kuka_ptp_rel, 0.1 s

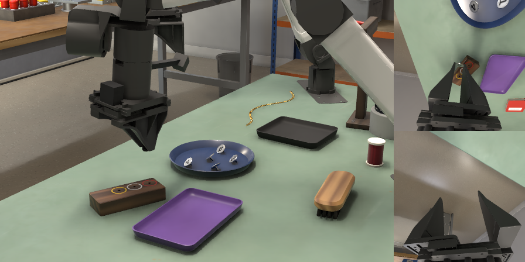R joints 0 26 74 81 89 3, 398 -294 119, -1 2 -100, 5 100 2, 75. L joints 9 43 55 76 88 52, 499 193 78, 10 -5 -99, -68 73 -10, 17. Camera 535 1170 448, -11 -93 -34, -99 12 -1

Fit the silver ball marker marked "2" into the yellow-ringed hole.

L: PTP_REL {A1 -2.47, A2 0.00, A3 0.82, A4 -2.14, A5 0.64, A6 4.31}
L: GRIP(7.3)
